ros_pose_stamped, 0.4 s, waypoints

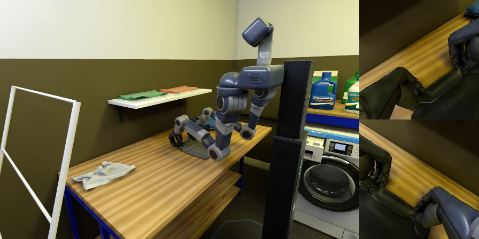R 544 -111 820, -6 21 -98, 99 11 -3, 2, tips 15 35 125, 20 51 126, 4 53 127, -13 48 122, -28 49 109. L 547 28 819, -6 -21 -98, -99 12 4, 0, tips 16 -33 124, 22 -49 125, 3 -47 125, -12 -47 122, -28 -49 110. Base. Camera -273 947 1354, 63 -72 -28, -76 -65 -3
right_pose: {position: {x: 0.5443, y: -0.1109, z: 0.8198}, orientation: {x: -0.664, y: -0.740, z: -0.058, w: 0.090}}
right_gripper: {position: 0.0018}
right_thumb: {thumb_x: 0.0150, thumb_y: 0.0352, thumb_z: 0.1248}
right_index: {index_x: 0.0203, index_y: 0.0508, index_z: 0.1256}
right_middle: {middle_x: 0.0041, middle_y: 0.0532, middle_z: 0.1269}
right_ring: {ring_x: -0.0127, ring_y: 0.0478, ring_z: 0.1217}
right_little: {little_x: -0.0276, little_y: 0.0489, little_z: 0.1094}
left_pose: {position: {x: 0.5471, y: 0.0282, z: 0.8195}, orientation: {x: 0.662, y: -0.741, z: 0.057, w: 0.095}}
left_gripper: {position: 0.0001}
left_thumb: {thumb_x: 0.0157, thumb_y: -0.0330, thumb_z: 0.1239}
left_index: {index_x: 0.0222, index_y: -0.0488, index_z: 0.1252}
left_middle: {middle_x: 0.0027, middle_y: -0.0473, middle_z: 0.1245}
left_ring: {ring_x: -0.0123, ring_y: -0.0469, ring_z: 0.1217}
left_little: {little_x: -0.0281, little_y: -0.0488, little_z: 0.1097}
base: {forward: 0.0000, left: 0.0000, turn_left: 0.000}

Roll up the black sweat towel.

right_pose: {position: {x: 0.5444, y: -0.1113, z: 0.8209}, orientation: {x: -0.666, y: -0.739, z: -0.069, w: 0.080}}
right_gripper: {position: 0.0000}
right_thumb: {thumb_x: 0.0190, thumb_y: 0.0660, thumb_z: 0.1112}
right_index: {index_x: 0.0194, index_y: 0.0339, index_z: 0.1178}
right_middle: {middle_x: 0.0046, middle_y: 0.0433, middle_z: 0.1217}
right_ring: {ring_x: -0.0126, ring_y: 0.0472, ring_z: 0.1215}
right_little: {little_x: -0.0271, little_y: 0.0493, little_z: 0.1093}
left_pose: {position: {x: 0.5460, y: 0.0293, z: 0.8178}, orientation: {x: 0.666, y: -0.739, z: 0.066, w: 0.083}}
left_gripper: {position: 0.0002}
left_thumb: {thumb_x: 0.0181, thumb_y: -0.0625, thumb_z: 0.1119}
left_index: {index_x: 0.0187, index_y: -0.0321, index_z: 0.1170}
left_middle: {middle_x: 0.0046, middle_y: -0.0393, middle_z: 0.1204}
left_ring: {ring_x: -0.0123, ring_y: -0.0467, ring_z: 0.1216}
left_little: {little_x: -0.0280, little_y: -0.0487, little_z: 0.1097}
